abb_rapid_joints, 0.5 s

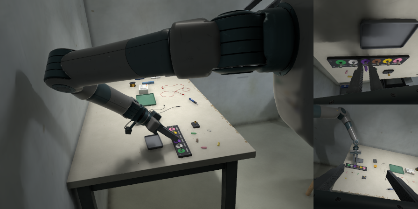R joints 80 24 -41 82 -71 89 -39, 650 -15 519, -9 81 -58, 99 16 6, 128. L joints 73 72 -115 100 140 -27 -89, 514 357 36, 24 -66 -72, 94 35 0, 16. Torso joints 786. Camera -412 392 594, 92 3 -39, -1 -100 -9
T_ROB_R: MoveAbsJ [79.9,24.0,-41.3,82.5,-71.2,89.4,-39.1], vmax, fine, tool0;
T_ROB_R: g_MoveTo 128.0;
T_ROB_L: MoveAbsJ [73.1,72.5,-114.9,99.5,139.6,-27.2,-89.0], vmax, fine, tool0;
T_ROB_L: g_MoveTo 16.1;
Set_torso [786.2];

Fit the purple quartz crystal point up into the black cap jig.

T_ROB_R: MoveAbsJ [79.7,24.1,-41.3,82.7,-71.2,89.3,-39.2], vmax, fine, tool0;
T_ROB_L: MoveAbsJ [83.8,79.3,-117.7,104.7,133.4,-33.9,-80.7], vmax, fine, tool0;
T_ROB_L: g_MoveTo 75.5;
Set_torso [787.7];
